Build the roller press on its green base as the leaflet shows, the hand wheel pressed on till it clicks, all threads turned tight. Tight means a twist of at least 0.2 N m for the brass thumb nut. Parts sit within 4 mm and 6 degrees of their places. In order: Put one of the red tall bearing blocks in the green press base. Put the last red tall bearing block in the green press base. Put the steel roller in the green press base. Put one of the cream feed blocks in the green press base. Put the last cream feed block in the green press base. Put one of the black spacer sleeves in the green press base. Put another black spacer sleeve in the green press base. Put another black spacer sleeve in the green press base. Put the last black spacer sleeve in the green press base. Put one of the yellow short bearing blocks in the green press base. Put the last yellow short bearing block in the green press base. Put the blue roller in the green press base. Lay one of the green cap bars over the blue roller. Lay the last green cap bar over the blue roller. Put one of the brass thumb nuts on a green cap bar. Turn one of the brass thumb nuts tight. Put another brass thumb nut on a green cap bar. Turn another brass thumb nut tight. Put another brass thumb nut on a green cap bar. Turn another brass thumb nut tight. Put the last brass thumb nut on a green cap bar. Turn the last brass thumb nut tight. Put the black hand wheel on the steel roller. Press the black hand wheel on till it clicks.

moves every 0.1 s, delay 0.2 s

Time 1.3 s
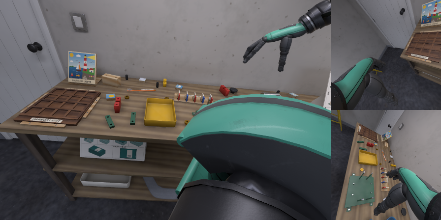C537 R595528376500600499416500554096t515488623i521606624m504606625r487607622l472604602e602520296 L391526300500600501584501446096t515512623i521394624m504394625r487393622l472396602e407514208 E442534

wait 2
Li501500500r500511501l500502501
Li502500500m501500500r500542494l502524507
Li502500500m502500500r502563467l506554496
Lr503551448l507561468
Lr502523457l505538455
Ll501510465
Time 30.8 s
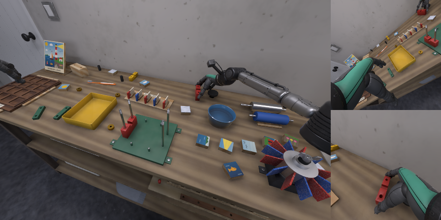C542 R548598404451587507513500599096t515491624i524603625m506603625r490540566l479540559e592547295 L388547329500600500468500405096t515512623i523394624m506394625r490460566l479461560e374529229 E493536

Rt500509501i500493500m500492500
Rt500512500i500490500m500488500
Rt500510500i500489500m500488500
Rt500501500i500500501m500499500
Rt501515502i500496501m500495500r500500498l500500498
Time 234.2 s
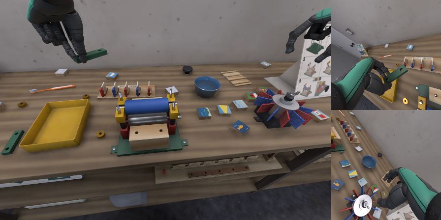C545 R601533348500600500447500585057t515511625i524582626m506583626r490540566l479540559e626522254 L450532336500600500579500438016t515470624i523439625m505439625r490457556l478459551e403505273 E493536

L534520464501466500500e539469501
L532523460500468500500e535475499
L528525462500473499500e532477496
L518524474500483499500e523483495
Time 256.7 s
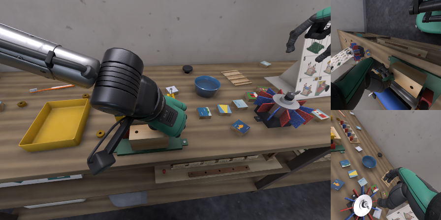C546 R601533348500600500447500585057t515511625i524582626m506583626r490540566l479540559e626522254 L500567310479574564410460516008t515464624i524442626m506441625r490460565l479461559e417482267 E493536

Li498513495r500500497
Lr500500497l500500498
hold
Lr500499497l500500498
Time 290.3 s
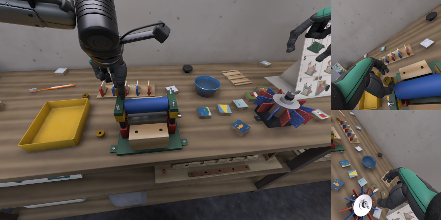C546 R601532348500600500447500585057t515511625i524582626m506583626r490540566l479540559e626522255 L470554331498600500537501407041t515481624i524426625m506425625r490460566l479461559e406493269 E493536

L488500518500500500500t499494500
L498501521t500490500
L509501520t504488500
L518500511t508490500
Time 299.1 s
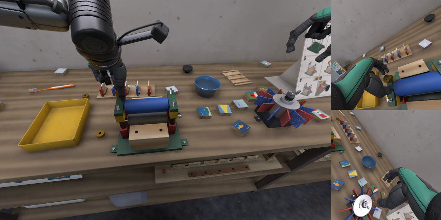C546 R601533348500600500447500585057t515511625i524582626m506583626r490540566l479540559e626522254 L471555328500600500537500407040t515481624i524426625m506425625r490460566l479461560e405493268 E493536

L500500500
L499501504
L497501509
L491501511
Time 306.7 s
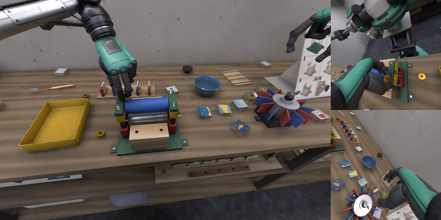C546 R602532348500600500447500585057t515511625i524582626m506583626r490540566l479540559e627523255 L471555330500600500436500577020t522471624i524435625m505436625r490457556l478458551e414517284 E493536

Lt494508500i500493501m500493501r500501502l500500503
Lt494509500r500502506l500501504
Lt497504500m501497500r500501504l501503504
Lr500503504l501502504
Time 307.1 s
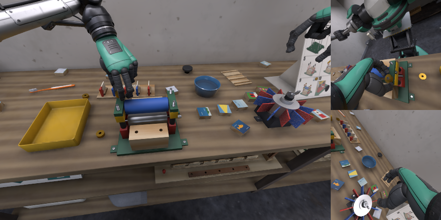C546 R601533348500600500447500585057t515511625i524582626m506583626r490540566l479540559e626522255 L471555330500600500436500577031t518476624i524429625m506430625r490458557l478459552e414518284 E493536

Lr500502503l501501504
Lm500499500r500501503
hold
Lr500499501l500500501
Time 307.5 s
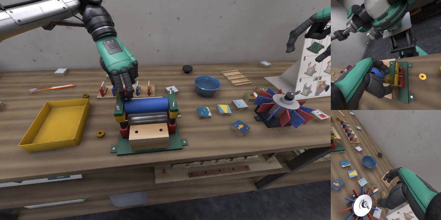C546 R601533348500600500447500585057t515511625i524582626m506583626r490540566l479540559e626523255 L471555330500600500436500577038t515480624i524427626m506427625r490461563l479461558e414518284 E493536

Lr500499501
L500500500501498500500r500499501
L500500500501490500500r500499501
L499500499500479500500
L499500499500468500500i499499499
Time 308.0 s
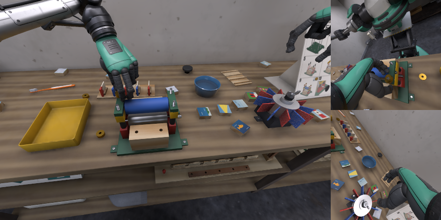C546 R601533348500600500447500585057t515511625i524582626m506583626r490540566l479540559e626523255 L471555330500600500435500576038t515480624i524428626m506427625r490460565l479461560e414518284 E493536

L499500499500460500500e466496475
L499500499501456500500i499496500
L499500498501455501500
L500500498501456500500
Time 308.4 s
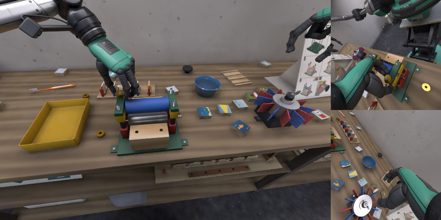C546 R601533348500600500447500585057t515511625i524582626m506583626r490540566l479540559e627522255 L471555330500600500407500537038t515480624i523428625m506427625r490460566l479461560e404517277 E493536

L500500499500456500500e477489472
L499499499501455500500
L500498499501455500500i501501500
L501498498501456500500e492481481
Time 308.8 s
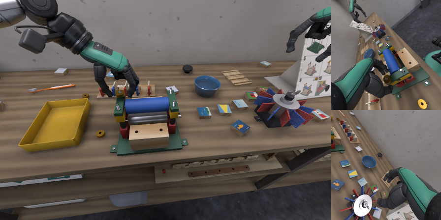C546 R602532348500600500447500585057t515511625i524582626m506583626r490540566l479540559e626522255 L470556329499600500403499475039t515480624i523426625m506427625r490460566l479461560e392514266 E493536

L501499499501456500500
L501499499501455500500
L501500499501456499500
L501499500501462499500e513481505
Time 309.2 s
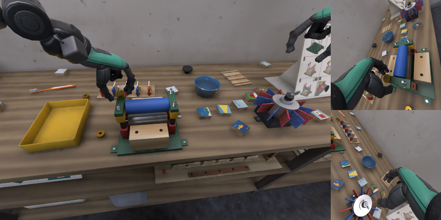C545 R601533348500600500447500585057t515511625i524582626m506583626r490540566l479540559e626523255 L470556328499600500436500423039t515480624i524427625m506427625r490460566l479461560e389507258 E493536

L501499500501470500500
L501499500500482500500
hold
hold
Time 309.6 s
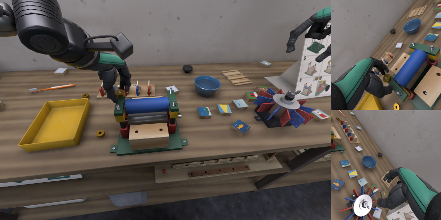C546 R601532347500600500447500585057t515511625i524582626m506583626r490540566l479540559e626522255 L471555328500600501479501402039t515480624i524427625m506427625r490460566l479461560e393500259 E493536

hold
hold
Lt500498500i500502500m500502500
Lt500492500i500508500m500508500
Lt500489500i500511500m500511500
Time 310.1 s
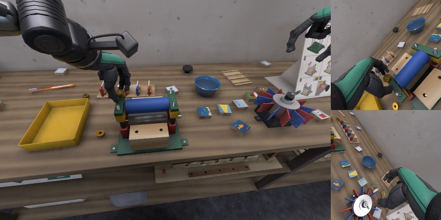C546 R602532348500600500447500585057t515511625i524582626m506583626r490540566l479540559e626522255 L471555328500600500482500402039t515480624i524427625m506427625r490460566l479461560e394499260 E493536

L499500500t500495500i499502500m500502500
Lt502481494i498507497m500509496r500500498l500500498
Lt504464482i497516493m499518490r500500497l501500497
Lt505462479i498520492m499520490
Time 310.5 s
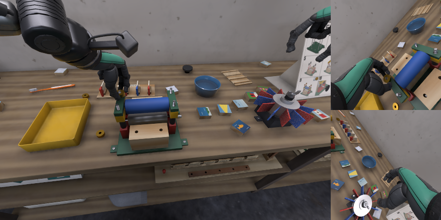C546 R601532348500600500447500585057t515511625i524582626m506583626r490540566l479540559e626522255 L471555328500600500482500402023t515472624i524435625m506432626r490460566l479461560e394499260 E493536

Lt504467484i498519494m499519492r500500497l501499497
Lt506463480i497522492m499523490r500500497
Lt507459475i496523491m499525488l500500498
Lt508455471i495524489m500526486r500500497l500500498
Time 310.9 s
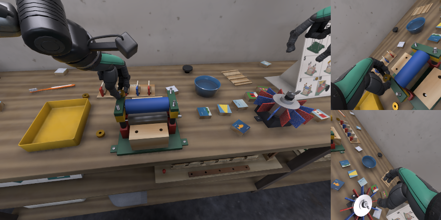C546 R601532348500600500447500585057t515511625i524582626m506583626r490540566l479540559e626522255 L471556328500600500482500402016t515466622i525436624m506433624r490460563l479461556e393499260 E493536

Lt507458475i494519492m500524488l500500498
Lt505462479i493516493m497521490r500499497l500499498
Lt505467484i494514495m498519492l500499498
L500499500500501500500t505471487i497513495m500517493
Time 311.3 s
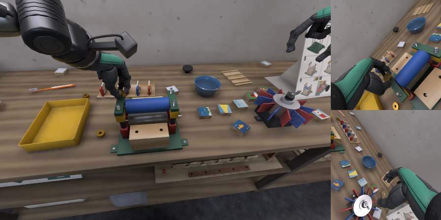C546 R602532348500600500447500585057t515511625i524582626m506583626r490540566l479540559e627522255 L471556328500600500482500402015t516466623i527439624m507434625r490460559l479460554e394499260 E493536

L499499501500509500500t506474489i497511496m501516493r499499499l500499499
L499499501499519500500t505476490i497510496m501515493l500499499
L499500500499528500500t504477490m501514494r499499499
L500500499500534500500t501480492i497510497m501512495r500499499e490513494
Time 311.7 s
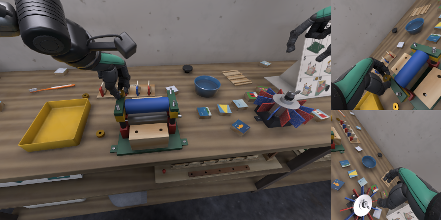C546 R601532348500600500447500585057t515511625i524582626m506583626r490540566l479540559e626522255 L471555328500600500480500402016t514467623i525438624m505434625r491459557l478459552e393500259 E493536

L501500499500538500500t499481493m501511496
L502500498499538500500t498472487i497516494m501515493
L500500499499533500500t498466482i498519492m500518491r500499500
L500500499500526499500t498463479i498520491m499520490
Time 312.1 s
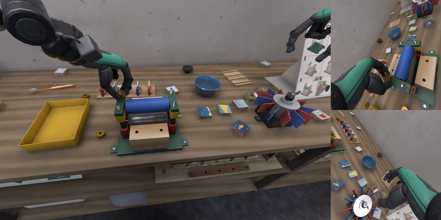C546 R602532348500600500447500585057t515511625i524582626m506583626r490540566l479540559e627522255 L471555328500600500443500418016t521467623i523436625m505435624r490458556l478458551e389505257 E493536

L499500499500516499500t497463479i498518493m499521490
Lt495465480i497515494
L500499500t494467482i497514494
Lt492471485i497512495m501518492
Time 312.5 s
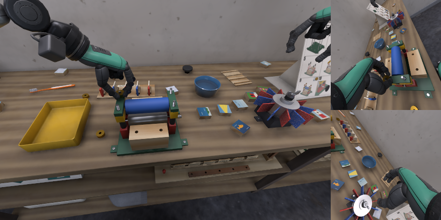C546 R601533348500600500447500585057t515511625i524582626m506583626r490540566l479540559e626522255 L471556328501600500414501450010t523463622i524441623m504436624r490457556l478458551e389511260 E493536

Lt494479491i498509497m501513495
Lt497492497i499503499m501505498
Lt500500499i500499500m500499500
Lt500501500
Lt500501500i500499500m500499500
L499500500500500501500t499501500i500498500m500499500
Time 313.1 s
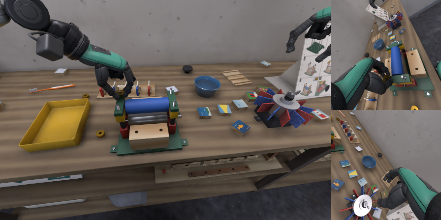C546 R601533348500600500447500585057t515511625i524582626m506583626r490540566l479540559e626523255 L471555328501600500413501450012t524464622i524440624m504435624r490457556l478458551e389511260 E493536

Lt498507501i500493501m500495500r500501501l500501501
Lt494513501i500488501m501491500r500500503
Lt493513502i500489501m502491500r500502506l501502505
Lt494507501i500495500m502497500r500501503l501501504
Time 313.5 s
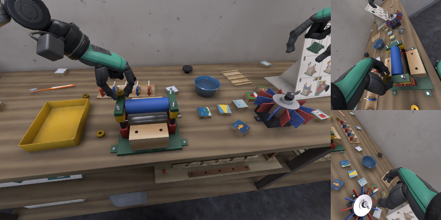C546 R601533348500600500447500585057t515511625i524582626m506583626r490540566l479540559e626523255 L471556328500600500413500451019t523468622i524437624m504432625r490457556l478459551e389511260 E493536

Li500499501m501502501r500503504
Lr500502504l500500502
hold
L500499500l500500502
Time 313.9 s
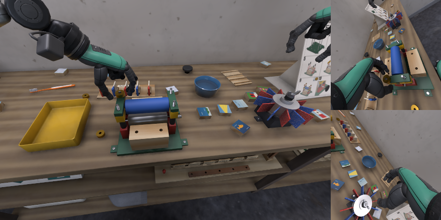C546 R601533348500600500447500585057t515511625i524582626m506583626r490540566l479540559e626523255 L470556328500600500413500451038t516479624i524427625m506426625r490460562l479460556e389511260 E493536

L500498500r500499501l500500502
L501490500r500499501
L500481500
L496474502500496500500l501500501e500489495
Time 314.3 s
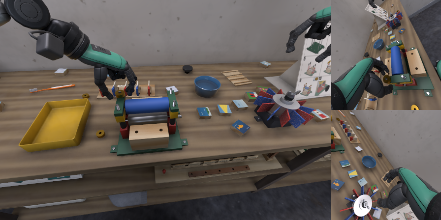C546 R601533348500600500447500585057t515511625i524582626m506583626r490540566l479540559e626523255 L471555328500600500413500451037t516479624i524427626m506427626r490460565l478460558e389511260 E493536

L490473505500491500500e500486493
L478481512500481500500
L468492518500472500500
L464499521500467500500
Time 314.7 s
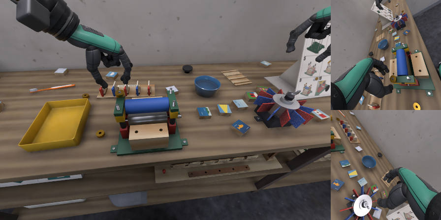C546 R601533348500600500447500585057t515511625i524582626m506583626r490540566l479540559e626523255 L468545330500600500418500443037t516479624i524427626m506427626r490460566l479460559e389507259 E493536

L463500521501466500500
L464500521501466501500e498493492
L464500521501467501500e501491495
L464503521501467501500
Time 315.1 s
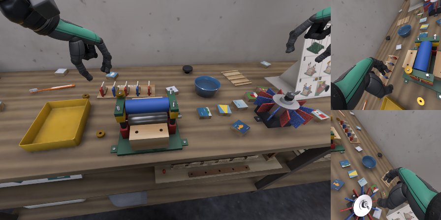C546 R601533348500600500447500585057t515511625i524582626m506583626r490540566l479540559e626523255 L453545338500600500451500413037t516479624i524427626m506427626r490460566l479460559e387505254 E493536

L463508521500466501500
L463514522500466501500
L464522521501467501500
L466533520501468501500e507501512
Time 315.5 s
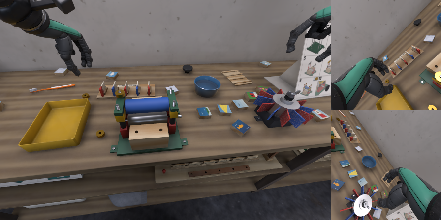C546 R602532348500600500447500585057t515511625i524582626m506583626r490540566l479540559e626523255 L438546347500600500497500400037t516479624i524427626m506427626r490460566l479460559e388503253 E493536

L467542519501470501500e509505517
L470547518500473501500e510508519
L474547515500476500500e510510519
L482537511501482500500e509510517
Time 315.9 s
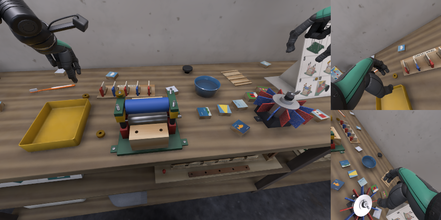C546 R601532348500600500447500585057t515511625i524582626m506583626r490540566l479540559e626522255 L424560356500600500540500408037t516479624i524427626m506427626r490460566l479460559e390504259 E493536

L488524507501488501500
L494512503500494501500
hold
hold
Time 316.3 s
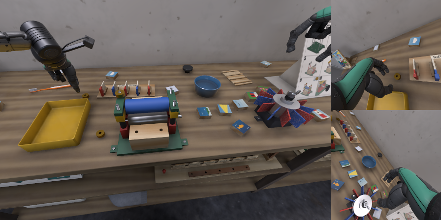C546 R602532347500600500447500585057t515511625i524582626m506583626r490540566l479540559e626522255 L417574360500600500560500420037t516479624i524427626m506427626r490460566l479460559e394507265 E493536

hold
L503508505
L505517510
L506525512
L505527512
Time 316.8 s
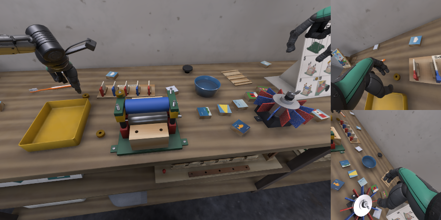C546 R601532348500600500447500585057t515511625i524582626m506583626r490540566l479540559e626522255 L417575361500600500560500420037t516479624i524427626m506427626r490460566l479460559e395508266 E493536

L503526507
L501521502
L500512499e502501502
Le501498500
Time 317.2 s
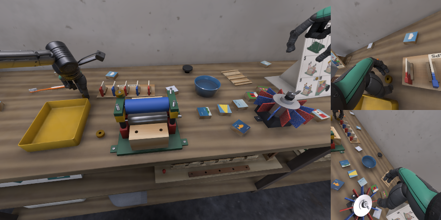C546 R601532347500600500447500585057t515511625i524582626m506583626r490540566l479540559e626522255 L419586365500600499560500420037t516479624i524427626m506427626r490460566l479460559e398513272 E493536

hold
L500500500
Lt499499501i500504500m500504500
Lt499496501i500506500m500506500
Li500507499
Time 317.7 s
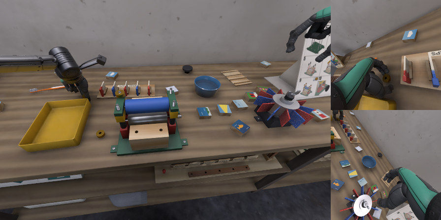C546 R601533348500600500447500585057t515511625i524582626m506583626r490540566l479540559e626523255 L419589365500600500560500420037t516479624i524427626m506427626r490460566l479460559e399514272 E493536

Lt500494500i500507500m500506500
Lt500493500i500506500m500506500
Lt500493499i500505500m500506499
Lt500496499i500506499m500501499
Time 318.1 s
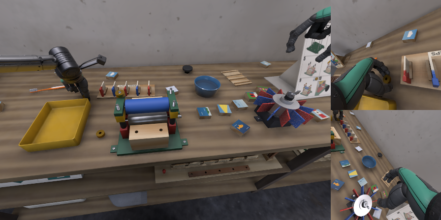C546 R601533348500600500447500585057t515511625i524582626m506583626r490540566l479540559e626523255 L419589365500600500560500420027t515476625i524435625m506433626r490460566l479460559e399514272 E493536

Lt500499499i500504500
Lt501491498i499503499m500505498
Lt501485496i498505498m500508497r500500497l500500498
Lt501485496
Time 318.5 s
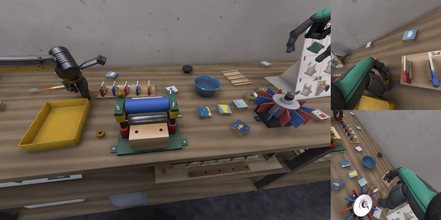C546 R601533348500600500447500585057t515511625i524582626m506583626r490540566l479540559e626522255 L419589365500600500560500420021t515474625i525439626m506436625r490460566l479460559e399514272 E493536

Lm500507498r500500497l500500497
Lr500500497
Lt501487497r500500497l501499498
Lr500500497l501499498
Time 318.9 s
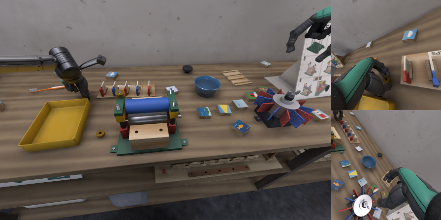C546 R601533348500600500447500585057t515511625i524582626m506583626r490540566l479540559e626522255 L419589365500600500560500420019t515472624i524439625m506436625r490460563l479460556e399514272 E493536

hold
Lr500499497l500500498
hold
Lt500487497l500500498
Lr499499498
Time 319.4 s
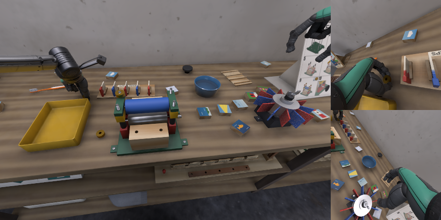C546 R601533348500600500447500585057t515511625i524582626m506583626r490540566l479540559e626522255 L419589365500600500560500420019t515472624i524439625m506436626r490460559l479459554e399514272 E493536

hold
Ll500499499
hold
Lr500498499l500499499
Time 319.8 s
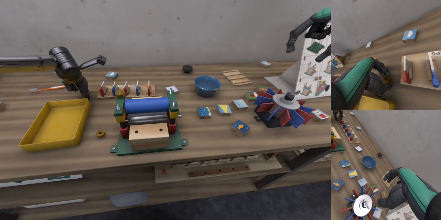C546 R601533348500600500447500585057t515511625i524582626m506583626r490540566l479540559e626522255 L419589365500600500560500420019t515472624i524439625m506436626r490458557l479459552e399514272 E493536

L500498500
L500490500
L501479499500501500500
L504468496500506500500
L508461492500513500500
L514458486500523500500e485485478
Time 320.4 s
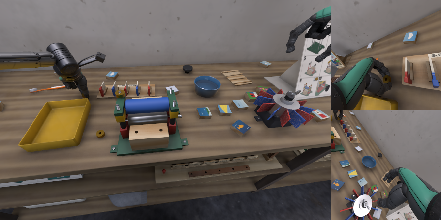C546 R601533348500600500447500585057t515511625i524582626m506583626r490540566l479540559e626522255 L419585365500600500560500420019t515472624i524439625m506436626r490457556l478458551e398512271 E493536

L519459481500531500500e481486471
L521467478500535500500t501486496i499506498m500509496
L522476478499535499500t501484495i499507497m499510496
L522485479499535499500t501482495i499508498
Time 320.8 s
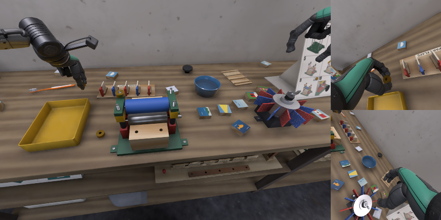C546 R601532348500600500447500585057t515511625i524582626m506583626r490540566l479540559e626522255 L425569360499600500534501406019t515472624i524439625m506436626r490457556l478458551e392507263 E493536

L522488479500536499500
L522490479500536500500m500510496e491506488
L523490478499536499500i498507497e494505492
L523490478499536499500e497505497
